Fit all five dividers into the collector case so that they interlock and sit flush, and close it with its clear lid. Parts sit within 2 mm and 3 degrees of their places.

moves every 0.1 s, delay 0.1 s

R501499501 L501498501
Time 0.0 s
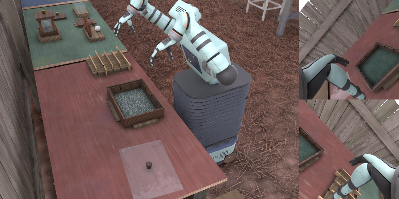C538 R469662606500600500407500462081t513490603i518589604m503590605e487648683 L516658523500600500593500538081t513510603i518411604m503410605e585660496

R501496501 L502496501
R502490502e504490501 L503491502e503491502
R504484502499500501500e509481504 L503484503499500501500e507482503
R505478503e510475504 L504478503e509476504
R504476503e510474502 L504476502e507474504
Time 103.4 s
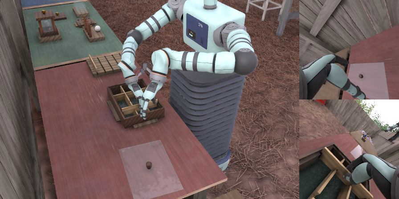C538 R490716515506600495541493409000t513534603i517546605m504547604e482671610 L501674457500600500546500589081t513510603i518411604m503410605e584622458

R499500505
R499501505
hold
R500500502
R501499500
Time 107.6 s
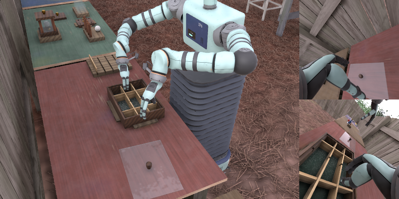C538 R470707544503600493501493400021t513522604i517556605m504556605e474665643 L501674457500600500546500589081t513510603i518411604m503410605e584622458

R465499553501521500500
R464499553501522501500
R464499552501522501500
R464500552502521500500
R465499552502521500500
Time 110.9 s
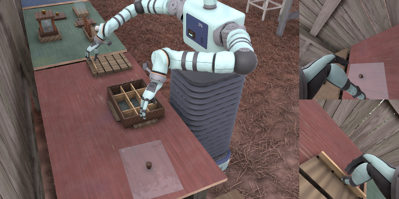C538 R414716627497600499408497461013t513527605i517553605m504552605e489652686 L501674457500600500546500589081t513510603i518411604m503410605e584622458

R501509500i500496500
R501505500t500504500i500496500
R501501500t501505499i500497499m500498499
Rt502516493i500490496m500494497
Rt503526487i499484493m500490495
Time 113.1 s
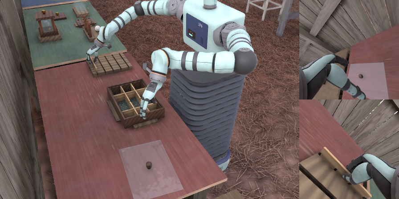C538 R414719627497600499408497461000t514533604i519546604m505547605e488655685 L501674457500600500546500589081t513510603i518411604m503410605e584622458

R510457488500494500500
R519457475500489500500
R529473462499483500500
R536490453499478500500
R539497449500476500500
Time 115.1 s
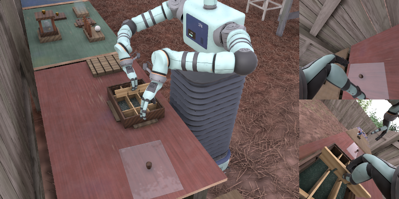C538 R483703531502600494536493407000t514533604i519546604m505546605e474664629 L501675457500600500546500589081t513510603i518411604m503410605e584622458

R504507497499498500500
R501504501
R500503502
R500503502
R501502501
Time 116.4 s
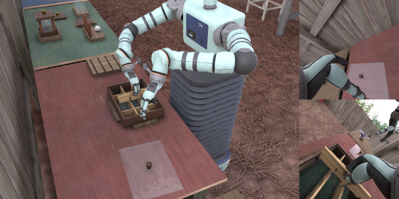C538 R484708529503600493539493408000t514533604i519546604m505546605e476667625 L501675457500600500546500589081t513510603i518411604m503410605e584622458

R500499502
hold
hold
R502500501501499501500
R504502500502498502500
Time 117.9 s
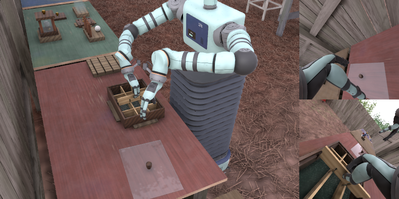C538 R484711528501600495540495409000t514533604i519546604m505546605e476668624 L501675457500600500546500589081t513510603i518411604m503410605e584622458

R502506502
R501507502
R501505501
R501502501
R501500501
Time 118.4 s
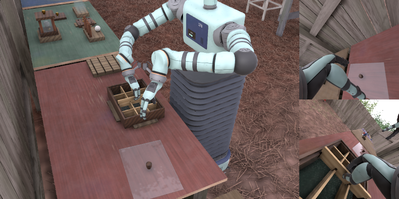C538 R484715529501600495540495409000t514533604i519546604m505546605e477670624 L501675457500600500546500589081t513510603i518411604m503410605e584622458

hold
hold
R501500501
R501501501499500500500
R501501501
R501500502
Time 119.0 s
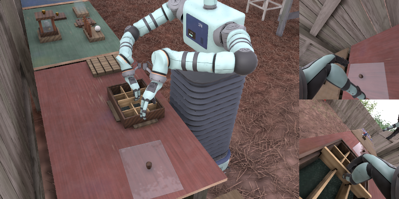C538 R484716529501600495540495409000t514533604i519546604m505546605e478670624 L501675457500600500546500589081t513510603i518411604m503410605e584622458

R500501503
R499501503
R499500504
R499500505
hold
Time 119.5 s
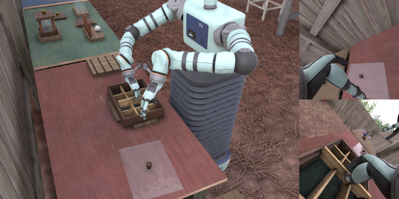C538 R484716529501600495540495409000t514533604i519546604m505546605e478671625 L501675457500600500546500589081t513510603i518411604m503410605e584622458

R500500501
R501500500
R502499499
hold
R502499499
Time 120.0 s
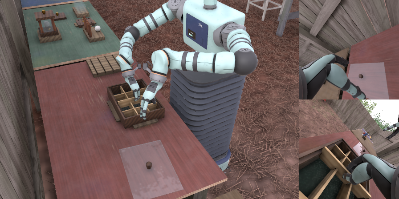C538 R484717529501600495540495409000t514533604i519546604m505546605e478671624 L501675457500600500546500589081t513510603i518411604m503410605e584622458

R501499500
R501499501
hold
R501499501
hold
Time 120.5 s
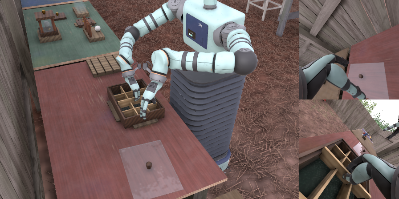C538 R484717529501600495540495409000t514533604i519546604m505546605e478671624 L501675457500600500546500589081t513510603i518411604m503410605e584622458

hold
R501500501t501513495i498495498m499496498
R501502500t503527486i498485493m499491495
R501504500t505537475i498477487m500486492
R501504500
R501505500
R501505500
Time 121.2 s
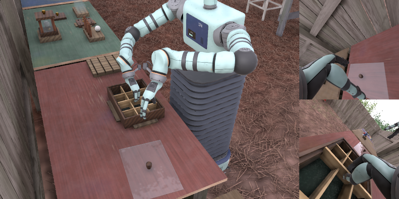C538 R484719529501600495540495409000t513534603i516545604m503546605e478672624 L501674457500600500546500589081t513510603i518411604m503410605e584622458

R501506500
R501506500
R501505500
R501504500
hold
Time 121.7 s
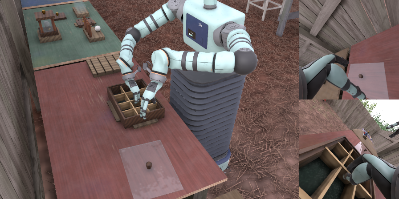C538 R484721529501600494540495409000t513534603i517545604m503546605e479673624 L501674457500600500546500589081t513510603i518411604m503410605e584622458

hold
R501502499
R501503499
R501503500
R501504500
R501505500
R501506500
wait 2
R501504500t504526487i500485493m501491496 L500511490500505500500t500497501i500503501m500504500
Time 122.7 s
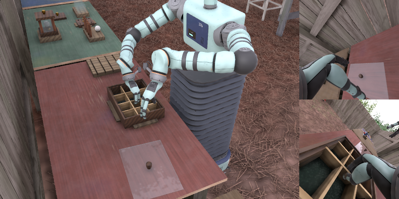C538 R484722529501600494540494409000t513534603i517545604m503545604e479674624 L501674457500600500546500589081t513510603i518411604m503410605e584622458

R501502500t501507498i500496499m500498499 L500525480500512500500t500491501i500509501m500509500
R501501499t500499500i501500500m500501500 L501537471500518500500t500488501i500511501m500512500
R500500499t500499500i502501500m500501500 L502545465500523501500t500488500i500512500m500512500
R500499500t500499499i501502500m500502500 L503548462500525501500t500489500i500511500m500512500
R501496501t500500499i500503500m500503500 L503547464499525501500t500496500i500501500m500503500
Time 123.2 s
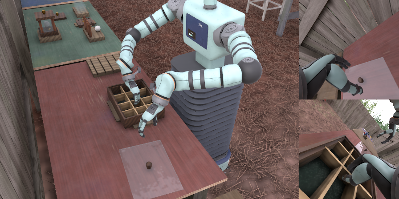C538 R484722529501600495540495409005t513530604i517546604m503547605e479674624 L501693443501600501570499571060t513497605i518425606m503424605e590630456

R501486502t500494499i500508500m500508500 L502546469499521501500t500488500i500507500m500505500
R499475504t500493500i500508501m500508500 L501542475499517501500t500498500i500501500m500502500
R493464513500504500500t500493501i501506501 L501530486499510501500t500497500i500503500m500505500
R486457524501510500500t500497501 L501518495500504501500t500493499i500504499
R478468539501516499500m501501500 L501509500t501476495i500515498m500508498
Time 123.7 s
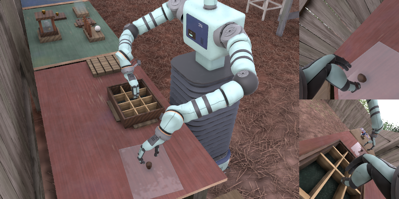C538 R482710532500600495536495407021t513522604i517555605m503555605e476669627 L501715430500600500588500547047t513489605i518430606m504431605e589642456

R471482549501521499500i500501500 L500504502t500498500i500502500m500502500e494502501
R468489554501523500500 L500503502499500500500t500508500m500499500
R467491554501523500500e504489552 L501502501t499513502m500497501
R467491553502523499500e507488548 L501501501i500497500
R467491553502523499500 L500500501
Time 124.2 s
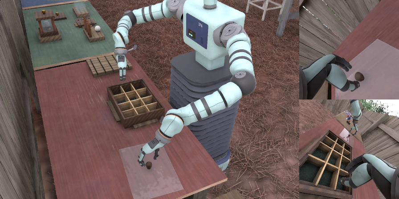C538 R466701559499600496496496400021t513522604i518556605m504556605e474660654 L501718430500600500589500546042t513487604i518433605m504433605e588644457

R468491553501523499500 Lt500501500
R468491553501523499500
R467491553502523500500 L501498501
R469491551502522500500
R475492542501518499500
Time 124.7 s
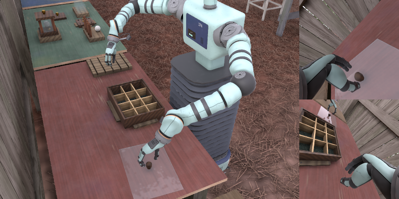C538 R448697588499600499454499411022t513522604i518556605m504556605e481649677 L501718430500600500589500546044t512489605i518432605m504433605e588644457

R481494532501514499500
R490496517501508500500
R497498505
R500499501
hold
hold
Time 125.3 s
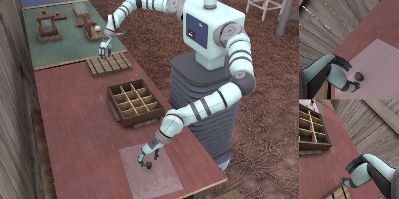C538 R441695600500600500439500420022t513522604i518556605m504556605e486643685 L501719430500600500589500546044t512489605i518432605m504433605e588644457

hold
hold
R502499499 L501498502
hold
R501498500
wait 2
L501504502t500495500i500505500m500505500
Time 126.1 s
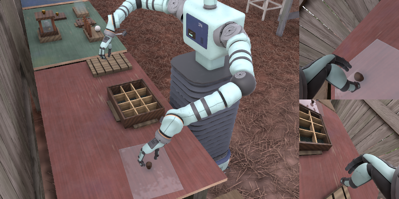C538 R441695599500600500439500420022t513522604i518556605m504556605e485643685 L501718430500600500589500546044t512489605i518432605m504433605e588644457

L501510503
L500512502t500495500i500505500m500505500
L501512501t500495500i500505500m500505500
L501509501t500496500i500505500m500505500
L501505501t500496500i500505500m500505500
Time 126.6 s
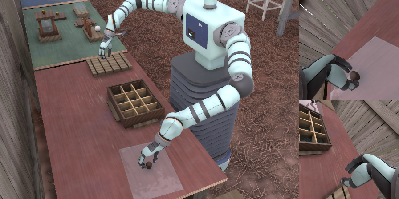C538 R441695599500600500439500420022t513522604i518556605m504556605e485643685 L501724431500600500589500546033t513483605i518438605m504439605e587647457

L501502501t500495500i500505500m500505500
Lt500495500i500505500m500505500
Lt500495500i500503500m500505500
Lt500495500i500500499m500500499
Lt501492498i500506499m500502499
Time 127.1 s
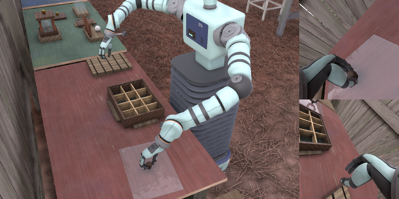C538 R441695599500600500439500420022t513522604i518556605m504556605e485643685 L501726431500600500589500546020t513478605i518444606m504446606e586649458

Lt501484495i499511497m500505498
Lt502478491i499516495m500508497
Lm500508497
Lt502478492i499517494m501509497
hold
Lt504478492
Li500512496m500508497
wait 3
Lt503478492i499513496
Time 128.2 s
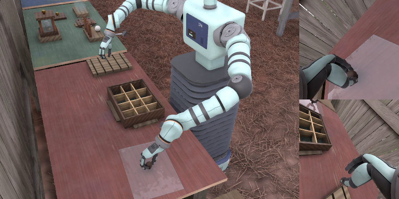C538 R441695599500600500439500420022t513522604i518556605m504556605e485643685 L501726431500600500589500546017t513476604i518446605m503447605e586649458

hold
hold
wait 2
L501487501
L501474501
L500459502
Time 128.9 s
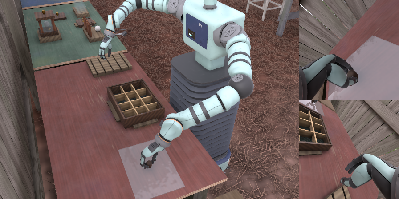C538 R441695599500600500439500420022t513522604i518556605m504556605e485643685 L501723431500600500589500546017t514475604i518445606m503447605e587648457

L500450507
L497455522
L494466537500499500500
L491481548501498500500
L490492553
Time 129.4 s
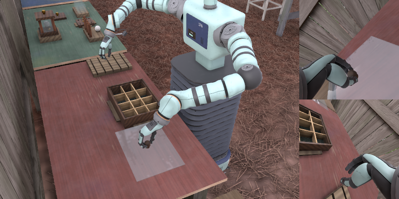C538 R441695599500600500439500420022t513522604i518556605m504556605e485643685 L499703442500600499588501547017t514475604i518445606m503447605e591637456

L490497555500499500500e484501502
L490498555500499500500
L490498554500499500500
L491498554500498500500
L491498555
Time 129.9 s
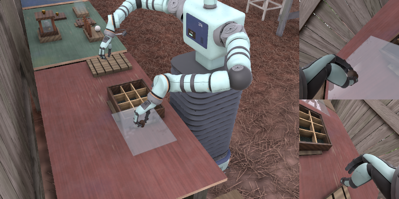C538 R441695599500600500439500420022t513522604i518556605m504556605e485643685 L494703471500600499587501549017t515475604i518445606m503447605e583638457

L491498555501499500500
L490497554501499500500e465507512
L490498553501499500500e463506515
L490497554500499500500e461507519
L491497554500499500500e460507523
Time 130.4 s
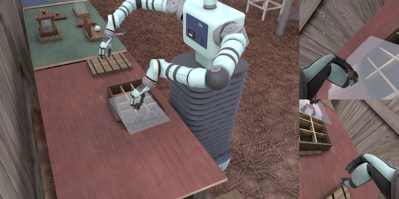C538 R441695599500600500439500420022t513522604i518556605m504556605e485643685 L488703501500600500586500552017t515475604i517445606m503447605e566643463

L491498553501499500500e460506527
L492498552501498500500
L493500546
L494503537
L497506523
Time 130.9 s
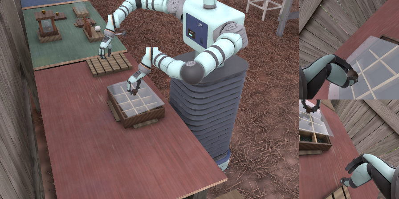C538 R441695600500600500439500420022t513522604i518556605m504556605e485643685 L483703529500600500584500554017t515475604i517445606m503447605e545646478

L500507511
L502505503
L502502500
L501501499
L501501499
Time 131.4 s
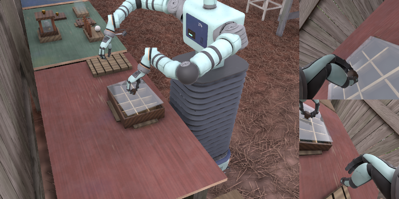C538 R441695599500600500439500420022t513522604i518556605m504556605e485643685 L482707533500600500584500554017t515475604i517445606m503447605e541649483

L501501500
L501500500500499501500
hold
L502498500500500500500
hold
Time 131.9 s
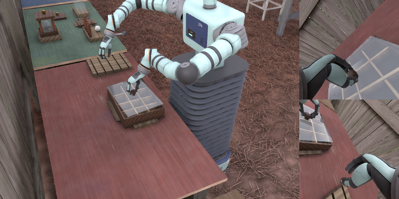C538 R441695599500600500439500420022t513522604i518556605m504556605e485643685 L482709533500600500584500554017t515475604i517445606m503447605e541650483

hold
hold
hold
L502498499
L502498498
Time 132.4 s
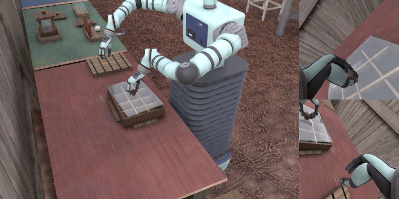C538 R441695599500600500439500420022t513522604i518556605m504556605e485643685 L482709533500600500584500554017t515475604i517445606m503447605e541650483

hold
hold
hold
L502498499499505500500
L502499498499509500500
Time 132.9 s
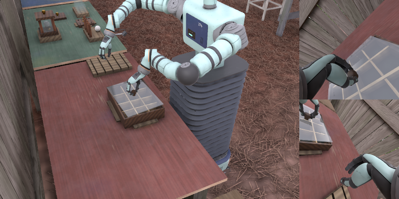C538 R441695599500600500439500420022t513522604i518556605m504556605e485643685 L482709533500600500585500553017t515475604i517445606m503447605e541650483

L502500498500506500500
L502500499
L501501500
L501501500
L503500499
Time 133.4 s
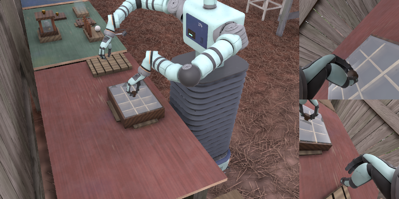C538 R441695599500600500439500420022t513522604i518556605m504556605e485643685 L482710532500600500588500547017t515475604i517445606m503447605e543651481

hold
L500500500
L498500501
L500500500
L502501500
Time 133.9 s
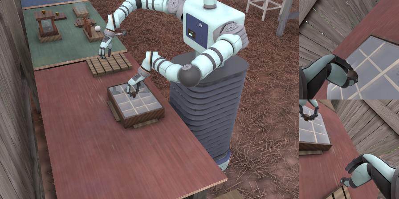C538 R441695599500600500439500420022t513522604i518556605m504556605e485643685 L482711532500600500588500547017t515476604i517446606m503448605e543652482

L502501499
hold
hold
hold
Lt501483495i499510497m500505498
Lt500494498i500503499m500502499
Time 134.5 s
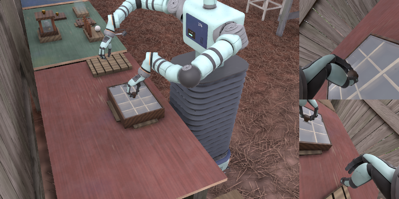C538 R441695600500600500439500420022t513522604i518556605m504556605e485643685 L482712532500600500588500547017t515476605i517445606m503448605e543653481

Lt500501500i500499500m500499500
L502495499t500501500i500499500m500499500
L502483499t500502500i500499500m500498500
L505470498t500502500i500498500m500497500
L516459492t500505500i500495500m500494500
L527455486t499510500i500490500m500489500
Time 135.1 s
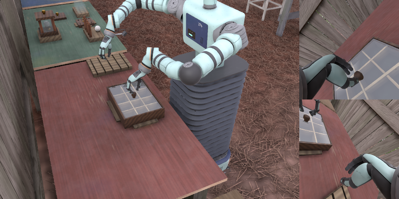C538 R441695599500600500439500420022t513522604i518556605m504556605e485643685 L484703531500600500588500547023t515479605i518442606m503444605e543648480

L529461485t498510500i500491500m500489500
L525472487
L515484492
Lt499501500m501499500
hold
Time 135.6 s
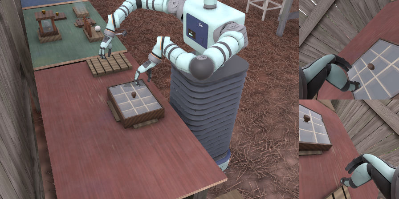C538 R441695599500600500439500420022t513522604i518556605m504556605e485643685 L495688525499600500588501547044t513489605i518433606m503433605e552636471

hold
hold
hold
hold
hold
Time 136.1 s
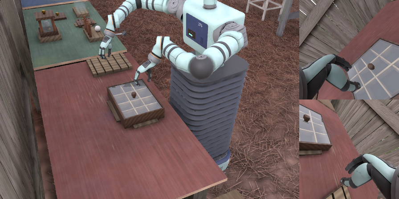C538 R441695599500600500439500420022t513522604i518556605m504556605e485643685 L495688525500600500588500547044t513489605i518433606m504433605e552636471

hold
hold
hold
hold
hold
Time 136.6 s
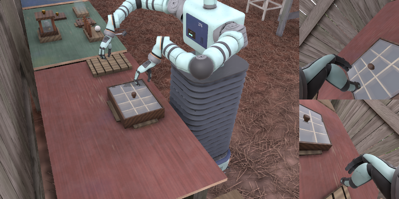C538 R441695599500600500439500420022t513522604i518556605m504556605e485643685 L495688525500600500588500547044t513489605i518433606m504433605e552636471

done
